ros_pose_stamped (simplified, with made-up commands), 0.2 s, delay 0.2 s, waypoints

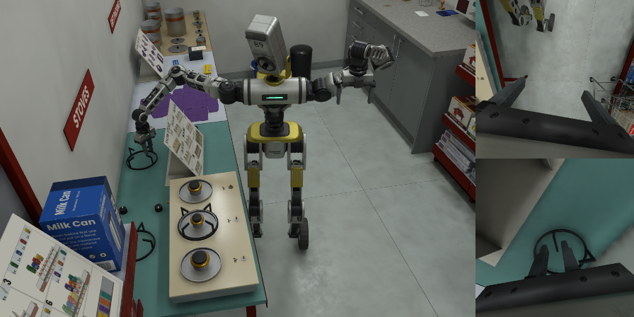R 108 -659 97, 0 0 -100, 86 -51 0, 26. L 330 310 490, 0 0 -100, 0 100 0, 110. Base. Camera 1722 -16 1285, -79 -9 -61, -6 100 -6
right_pose: {position: {x: 0.1078, y: -0.6593, z: 0.0971}, orientation: {x: -0.869, y: -0.495, z: -0.001, w: 0.001}}
right_gripper: {position: 0.0259}
left_pose: {position: {x: 0.3297, y: 0.3104, z: 0.4902}, orientation: {x: 0.000, y: 1.000, z: 0.000, w: 0.000}}
left_gripper: {position: 0.1100}
base: {forward: 0.0000, left: 0.0000, turn_left: 0.000}

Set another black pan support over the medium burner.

right_pose: {position: {x: 0.1082, y: -0.6586, z: 0.0802}, orientation: {x: -0.869, y: -0.495, z: -0.001, w: 0.001}}
left_pose: {position: {x: 0.3297, y: 0.3103, z: 0.4903}, orientation: {x: 0.000, y: 1.000, z: 0.000, w: 0.000}}
base: {forward: -0.0001, left: 0.0000, turn_left: 0.000}
